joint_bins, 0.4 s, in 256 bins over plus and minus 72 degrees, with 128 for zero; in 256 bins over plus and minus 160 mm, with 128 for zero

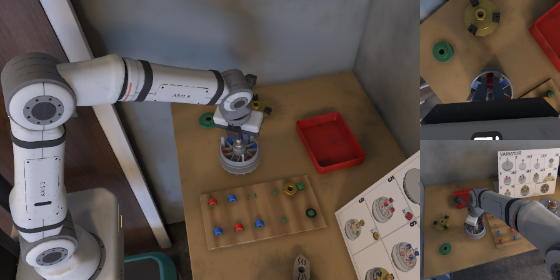R joints -17 16 105 12 49 -50, 549 182 73, 11 20 -97, 86 -50 0, 13. Torso joints 330. Camera 435 -421 829, 3 63 -78, 98 -16 -9

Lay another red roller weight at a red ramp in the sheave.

129 124 125 127 134 130 65 128
